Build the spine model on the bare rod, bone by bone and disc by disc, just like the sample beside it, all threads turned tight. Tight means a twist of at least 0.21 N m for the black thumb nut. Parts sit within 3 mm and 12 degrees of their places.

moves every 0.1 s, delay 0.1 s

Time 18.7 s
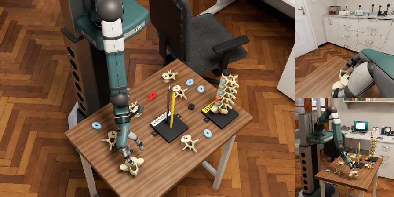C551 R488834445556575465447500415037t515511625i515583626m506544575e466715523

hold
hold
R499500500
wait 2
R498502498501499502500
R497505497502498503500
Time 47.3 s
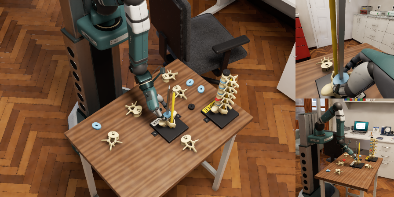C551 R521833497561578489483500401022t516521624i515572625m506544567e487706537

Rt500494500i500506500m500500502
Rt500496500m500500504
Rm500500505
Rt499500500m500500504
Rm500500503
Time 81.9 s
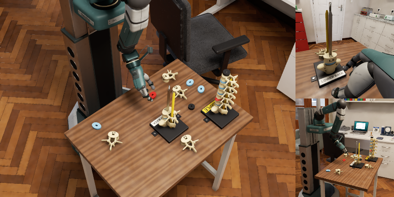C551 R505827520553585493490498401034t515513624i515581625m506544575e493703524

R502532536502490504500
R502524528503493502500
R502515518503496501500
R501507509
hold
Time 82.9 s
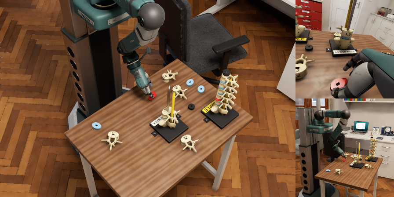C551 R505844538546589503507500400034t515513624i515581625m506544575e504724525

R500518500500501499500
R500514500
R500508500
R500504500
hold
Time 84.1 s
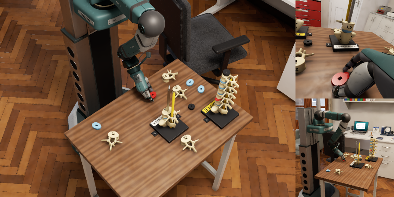C551 R505851538547588503506500400027t516518624i515576626m506544575e504732525

Rt500504500i500495500
Ri500494500
Rt500499500i500494500
Rt499502500i500496499m500500499
Rt500507499i501493498m500500497
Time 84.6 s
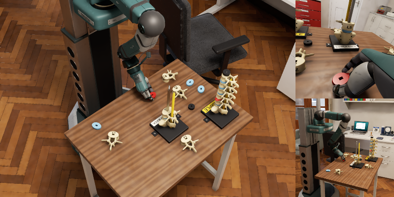C551 R505851538547588503506500400023t516519624i515571626m506544575e504732525

Ri500495499
R500498500i500495499m500500497
R500493499m500500497
R503483497m500500497
R509471493501499500500t500504499i501497499m500500497
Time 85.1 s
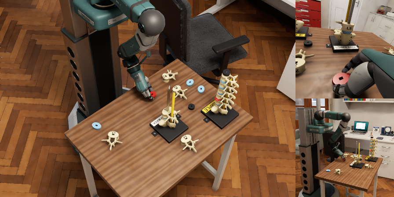C551 R505849538547588503506500400021t516521624i515570625m506544570e504731525

R516460487m500500497
R521452482501498500500m500500499
R525447479502498501500i500496500
R527446478502498501500
R527446478502498500500
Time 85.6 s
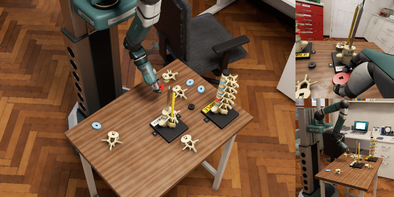C551 R517822528546589507509503400021t516521624i515571626m506544568e501691535

R527446478501498500500
R525445476500497501500
R523445475498495503500
R518446473495493504500
R513448471493493505500
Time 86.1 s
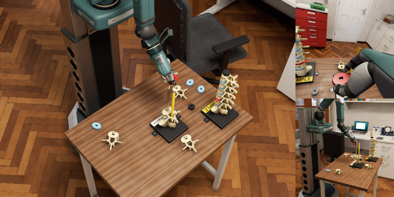C551 R528796517543590508515502401021t516521624i515571626m506544568e489666552

R502456467494498503500
R488468464498507499500
R478484467501514496500
R475497472503516493500
R480505481503513494500
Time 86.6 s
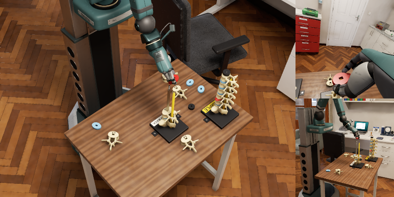C551 R525779500543590501506498400021t516521624i515571626m506544568e476656562

R489507490502507497500
R495505497
R498502499500501500500
hold
R499500500
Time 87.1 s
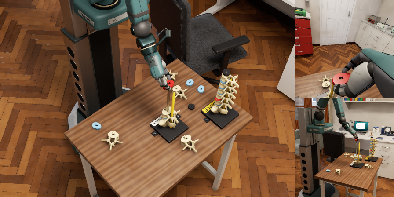C551 R521782496547588498496500400021t516521624i515571626m506544568e475657558

hold
hold
R501501500
R501503501
R501504501499500500500
R501504501
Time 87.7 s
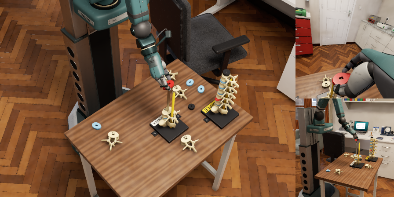C551 R521782496547588498496500400021t516521624i515571626m506544568e476657558

R500504501500500500500
R500503500
hold
hold
hold
R500502500500501499500
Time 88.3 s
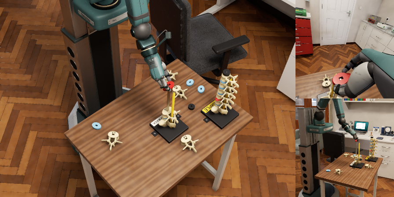C551 R521784496547588498496500400021t516521624i515571626m506544568e477658556

R500504501499502497500
R499508501499505494500
R498511501499507491500
R498513501500506493500
R499515500500503496500
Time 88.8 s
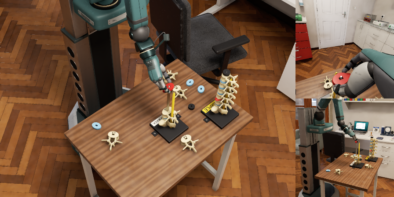C551 R521788497556583493488500401021t516521624i515571626m506544568e479662551

R500520500
R500525500
R500530500
R499533500
R499535500
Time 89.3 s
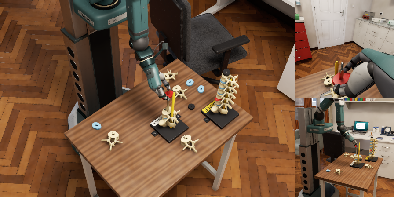C551 R521800497557582493487500401021t516521624i515571626m506544568e484671543

R499535500
R499535500
R499534500
R499528500
R500522500
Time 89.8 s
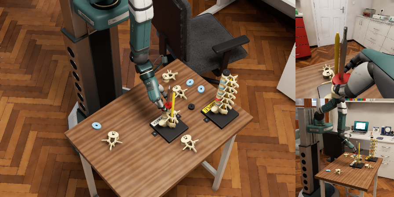C551 R521819497557582493487500401021t516521624i515571626m506544568e491688531

R500513500
R499507500
hold
hold
hold
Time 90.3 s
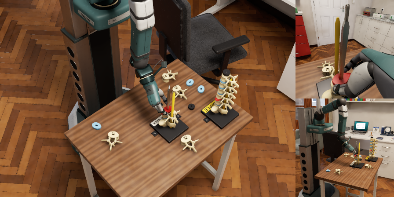C551 R521824497557582492487500401021t516521624i515571626m506544568e493695528

R500500500t499502500i500498500
Rt499500500i500499500
Rt500498500i500502500
Rt500496500i500504500
Rt500491500i500511500m500500502
Rt500494500i500509499m500500504
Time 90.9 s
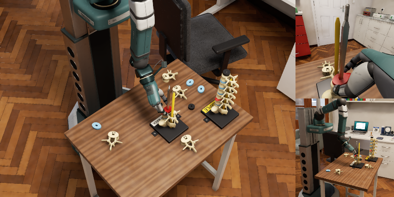C551 R521824497557582492487500401025t515518624i515574626m506544568e493695528

Ri500505499m500500505
Rm500500504
hold
hold
Rm500500501
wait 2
R498496500
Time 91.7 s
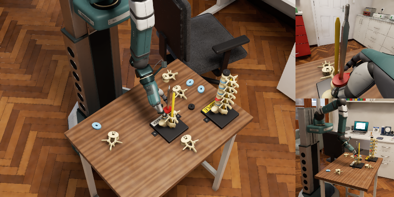C551 R521824497557582492487500401034t515513624i515581625m506544574e493695528

R495491501500501500500
R488483502500502500500
R481478505500503501500
R482477512502501502500
R490480521504498505500
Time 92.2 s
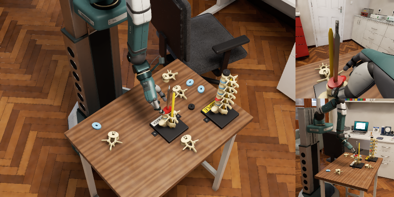C551 R516817497556582491485500401034t515513624i515581625m506544574e489688529

R507484532507491508500
R523487540510485511500
R533489544511480512500
R536490543510478513500
R537492528510480513500
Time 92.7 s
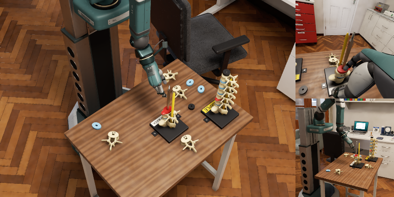C551 R520809515542590511503511401034t515513624i515581625m506544574e490673544

R536493507509483514500
R533494480508486514500
R530494459507489513500
R528495447508491513500
R527495443509490513500
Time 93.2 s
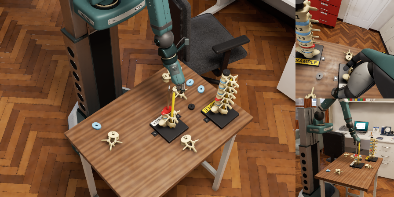C551 R538806511510593535526532409034t515513624i515581625m506544574e495672548

R526495442509489513500
R525495441509489512500
R523496445509489510500
R521496450509489509500
R517496461507491506500
